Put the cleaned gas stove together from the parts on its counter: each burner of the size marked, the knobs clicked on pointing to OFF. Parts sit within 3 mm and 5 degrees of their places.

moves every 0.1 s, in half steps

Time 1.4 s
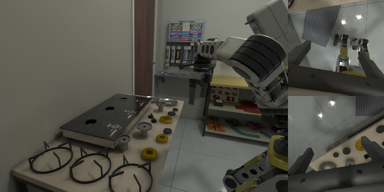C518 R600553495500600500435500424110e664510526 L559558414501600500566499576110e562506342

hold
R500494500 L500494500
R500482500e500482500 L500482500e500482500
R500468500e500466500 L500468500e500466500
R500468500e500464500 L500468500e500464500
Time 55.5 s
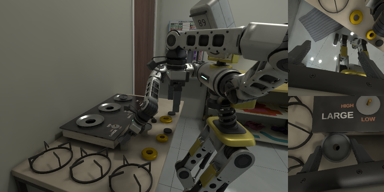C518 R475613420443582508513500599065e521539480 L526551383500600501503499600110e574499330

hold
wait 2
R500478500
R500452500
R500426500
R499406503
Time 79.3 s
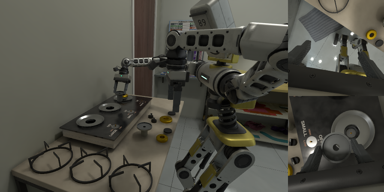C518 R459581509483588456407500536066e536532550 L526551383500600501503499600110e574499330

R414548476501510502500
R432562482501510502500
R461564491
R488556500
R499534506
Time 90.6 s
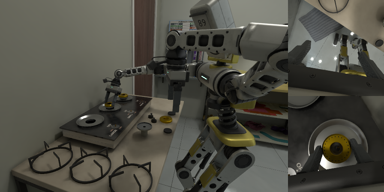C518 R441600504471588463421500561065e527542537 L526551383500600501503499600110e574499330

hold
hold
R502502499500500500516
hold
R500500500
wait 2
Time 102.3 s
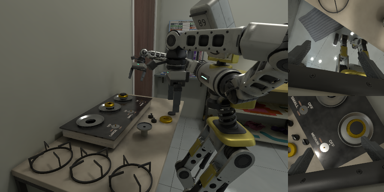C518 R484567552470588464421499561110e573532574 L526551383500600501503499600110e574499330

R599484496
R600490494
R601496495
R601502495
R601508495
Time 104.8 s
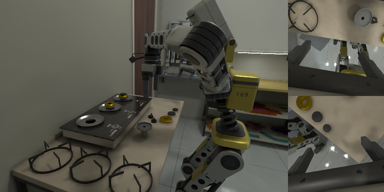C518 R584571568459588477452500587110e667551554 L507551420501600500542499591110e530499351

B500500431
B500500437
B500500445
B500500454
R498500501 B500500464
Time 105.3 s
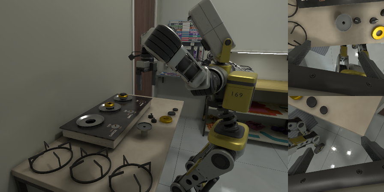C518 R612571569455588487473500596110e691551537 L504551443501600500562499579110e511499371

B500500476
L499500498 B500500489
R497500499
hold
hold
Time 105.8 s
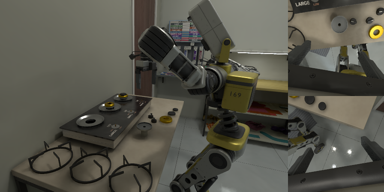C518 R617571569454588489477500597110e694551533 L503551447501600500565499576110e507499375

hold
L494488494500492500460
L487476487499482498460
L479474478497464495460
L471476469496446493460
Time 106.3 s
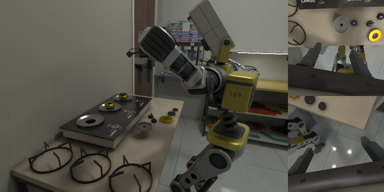C518 R617571569454588489477500597110e694551533 L501547444503600500553499585066e508499373

L464480461497434492460
L459484457496428490487
L457488454498426489500
L455492455499426491500
L455496455501426490500
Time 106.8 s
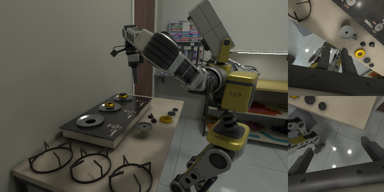C518 R617571569454588489477500597110e694551533 L489543432512599503487499599024e510505366

L454500458502426492500
L454506458503428493500
L453510459505428492500e512526474
L453512459506426491500e522510474
L454514461507426493500e521520473
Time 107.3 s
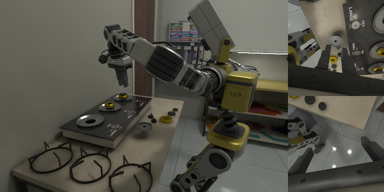C518 R617571569454588489477500597110e694550533 L476545421514598517425500567024e513512359

L454520461507426496500e516532473
L452526462508426497500e521530473
L453530463511426498500e531512474
L455532462509426499500e536500475
L457536461509426499500e538492478
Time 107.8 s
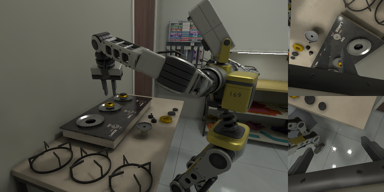C518 R617571569454588489477500597110e694551533 L463552410500595532400500501024e520518352

L457542466510426501500e540484482
L460546466509426504500e539478487
L463548467508426505500e537476491
L465552470507426507500e528476496
L466554472507426507500
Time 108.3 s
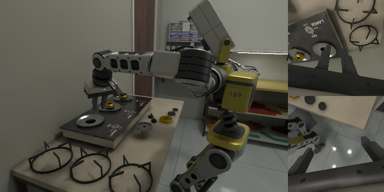C518 R617571569454588489477500597110e694551533 L453563401477592531420500440024e530512349

L470556472508424509500
L474556474506426510500
L477554479504430510500
L481552481504432510500e472474530
L485552484502436511500e465498520
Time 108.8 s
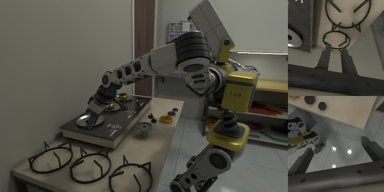C518 R617571569454588489477500597110e694551533 L445581394452587508483500401024e528503354

L488552484501436509500e459522510
L489554483501434509500e452544507
L491558482498430511500
L495560484496428512500
L496558486498432511500
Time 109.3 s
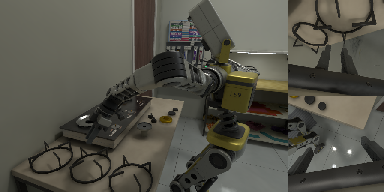C518 R617571569454588489477500597110e694551533 L443595390449583478539499408024e514518356

L500554488498442508500
L503550493496460505500
L502540496497478502500
L501520497498490501500
L500504500
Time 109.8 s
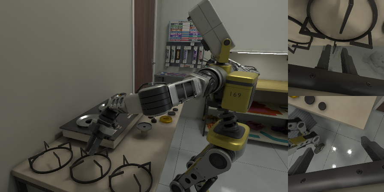C518 R617571569454588489477500597110e694551533 L443608387458580457572500431024e507538358

hold
hold
L501510502
L501520502
L501524502500498500500
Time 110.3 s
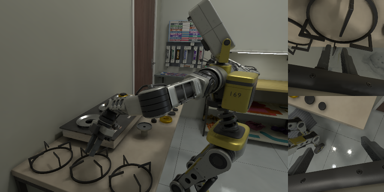C518 R617571569454588489477500597110e694551533 L443610388458580457572500431024e507540358

L500518500
L500514500
L500508500500500500526
hold
hold
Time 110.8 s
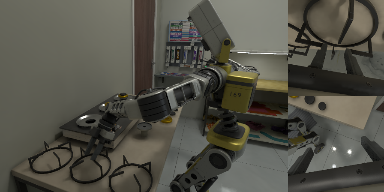C518 R617571569454588489477500597110e694551533 L443614388459580456573500431040e506542359

L498500501
hold
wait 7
L500478500
L501452502500502500500
L499416503501504502500
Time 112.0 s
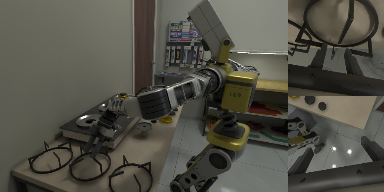C518 R617571569454588489477500597110e694551533 L443609388459580457572500431040e507539358

L502398511500510500500
L501396535498520501500
L502408560498530501500
L502424582500534500500
L503438595501536502500
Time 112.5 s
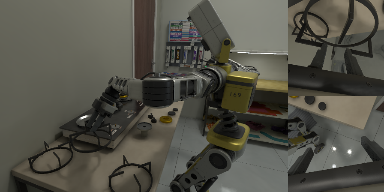C518 R617571569454588489477500597110e694551533 L444584400451580467556500417040e508533357

L506452603501536502500
L508460606499534503500e456614566
L508466611501534502500e456568573
L508470613501536502500e458526569
L511476614500536500500e461506565
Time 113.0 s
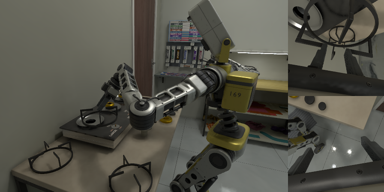C518 R617571569454588489477500597110e694551533 L446574430442580486524500403040e497556373

L511478614501536502500e463494566
L509480615501536502500e468492565
L511484614501534502500e471492570
L511488614501534502500
L513490615500536500500
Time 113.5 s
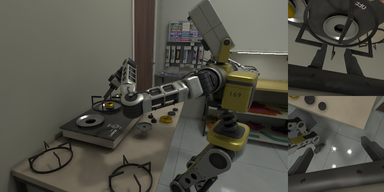C518 R617571569454588489477500597110e694551533 L448571459440580503494500400040e488555393

L513492615500536500500
L513492615501536502500
L513494615503536501500
L513498615503536501500
L512500613501536502500
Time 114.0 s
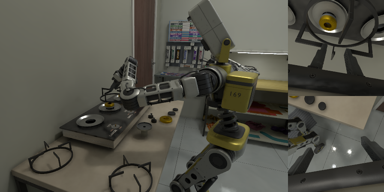C518 R617571569454588489477500597110e694551533 L452570494446580526456500410040e486556414

L514500612500534500500
L515504614500534500500
L515506614501536502500
L514508612503536501500
L516512611502536499500
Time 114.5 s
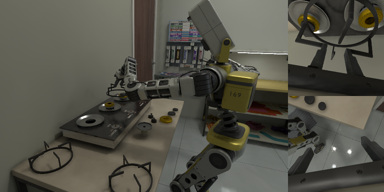C518 R617571569454588489477500597110e694551533 L455573526458580543429500430040e489554436

L516516611502536499500
L515520606503534501500
L513534596501530502500
L511548581500526500500
L507554548502516499500
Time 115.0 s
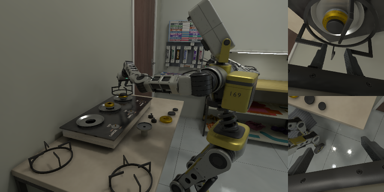C518 R617571569454588489477500597110e694551533 L459582554473580553411500455040e501549459

L502552515
L498536497
hold
hold
hold
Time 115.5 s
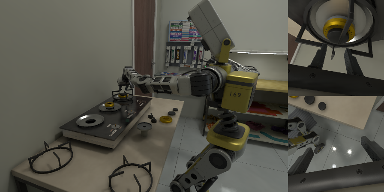C518 R617571569454588489477500597110e694551533 L459590556475580554410500457040e503552460

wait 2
L500496500
hold
L502496499
L503498498
L502504499
L502506499
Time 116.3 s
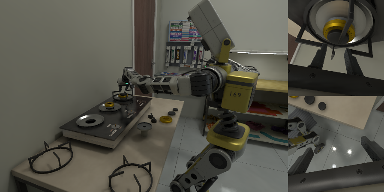C518 R617571569454588489477500597110e694551533 L460591556475580554410501457040e503552460

L502508499
L500506500
L500506500
L502506499
L502506499
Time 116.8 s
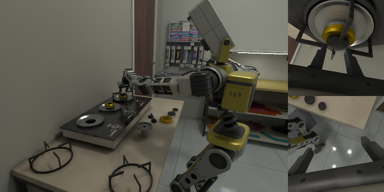C518 R617571569454588489477500597110e694551533 L460594556475580554410501457040e504554460

L499502498
hold
hold
L502498499498500501490
L502498499498500501490
L500498500500500500490
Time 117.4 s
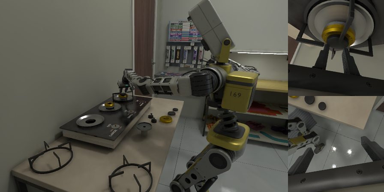C518 R617571569454588489477500597110e694551533 L460593556474580555410500457030e504554460

hold
hold
L502502499
hold
hold
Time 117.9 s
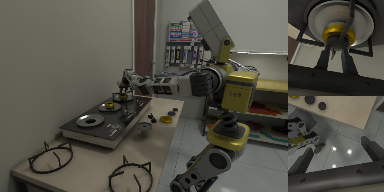C518 R617571569454588489477500597110e694551533 L460594556474580555410500457026e503554460

hold
L500484500
L502466496500502500500
L513454473500512500500
L526454443497520499540
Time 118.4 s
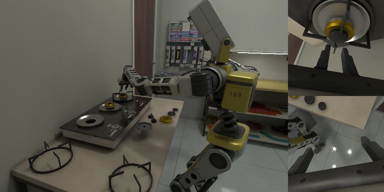C518 R617571569454588489477500597110e694551533 L461587553476580556408500461026e500553456

L534464419496528498540
L541476408496534498540
L542486402494534499539
L542492402494534499500e477524411
L545496403494536499500
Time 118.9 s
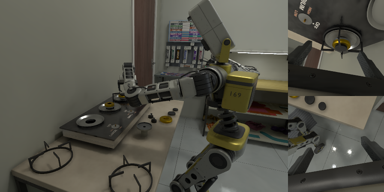C518 R617571569454588489477500597110e694551533 L473581526495582557400500492105e489559430

L544498401494536499500
L543502400494536499500
L543506400494536499500
L544508401494534499500
L541510401494534499500
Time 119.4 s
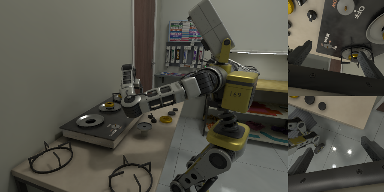C518 R617571569454588489477500597110e694551533 L485581498513584552403500525105e488562406

L541514401496536500500
L541518401496536500500
L541524401496536500500
L541530403496536500500
L539538404496534500500
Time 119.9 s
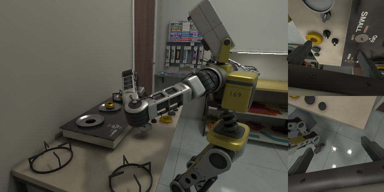C518 R617571569454588489477500597110e694551533 L496588471527586542417499555105e493559382

L537546408494534502500
L532560420494536502500
L527570434497534502500
L515570457498524501500
L509558480498514501500
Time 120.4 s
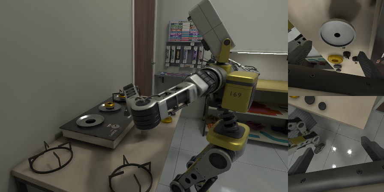C518 R617571569454588489477500597110e694551533 L503605454536588531435500576105e501553367

L503534493
L499512498
hold
hold
L498510501
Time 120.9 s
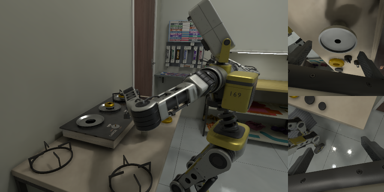C518 R617571569454588489477500597110e694551533 L503608453536588530436500577105e501554367

L498522501
L500526500
L502522499
L500514500
L498508501
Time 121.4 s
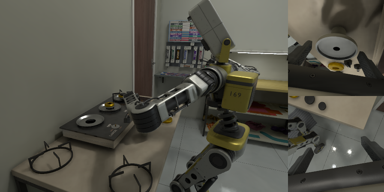C518 R617571569454588489477500597110e694551533 L503613454536588530436500577105e501556368

L500504500
hold
hold
L500500500500500500475
hold
hold
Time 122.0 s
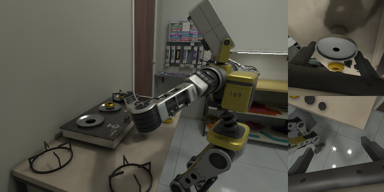C518 R617571569454588489477500597110e694551533 L503614454536588530436500577089e501556368

hold
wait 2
L500476500
L496450500500498500500
L482424505500490500500
L468408509500482500500
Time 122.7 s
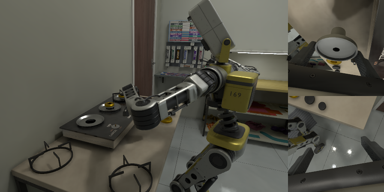C518 R617571569454588489477500597110e694551533 L500601454534588532432500573089e501553367

L445408511500480500500
L427420515500480500500
L414436517500480500500
L405448518500478500500
L397460517500478500500
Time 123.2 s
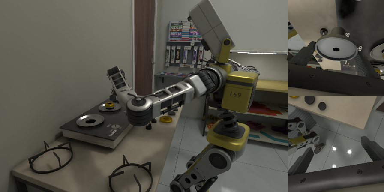C518 R617571569454588489477500597110e694551533 L480583458528588537420500560089e496554375

L395468517501480502500
L391478515501480502500
L389486511501478502500
L389494508501478502500
L388504502498478501500
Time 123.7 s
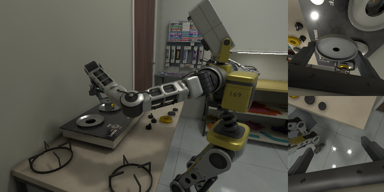C518 R617571569454588489477500597110e694551533 L447577461520588543409500541089e488554391

L388518495498478501500
L395534488499480503500
L417560481499482503500
L443578477499484503500
L468578483499490503500
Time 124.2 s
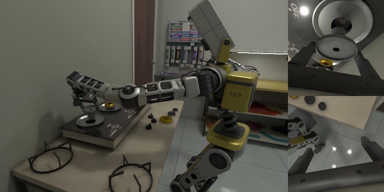C518 R617571569454588489477500597110e694551533 L425592457512588546403501525089e485551406

L489564493
L499536498
hold
hold
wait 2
L500500500
